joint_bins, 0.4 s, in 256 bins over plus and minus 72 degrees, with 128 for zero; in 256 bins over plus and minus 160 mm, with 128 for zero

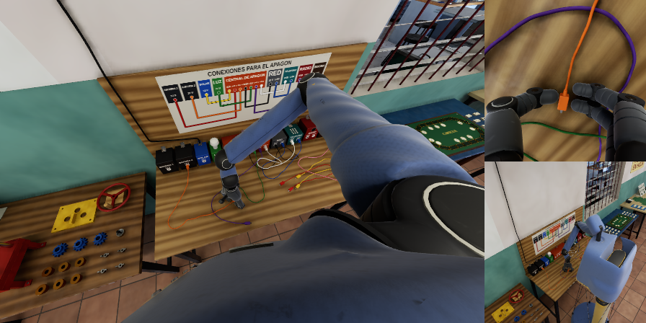R joints 77 28 -122 120 -62 -29 152, 476 -103 2, 1 -2 -100, 90 44 0, 21, tips 0 -22 159, 15 21 160, -15 21 160. Torso joints 879. Base. Head -20 54. Camera 125 -30 885, 55 -20 -81, -34 -94 0

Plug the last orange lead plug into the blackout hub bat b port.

128 128 128 128 128 128 128 15 128 131 128 128 125 127 128 124 127 128 128 128 128 128 128
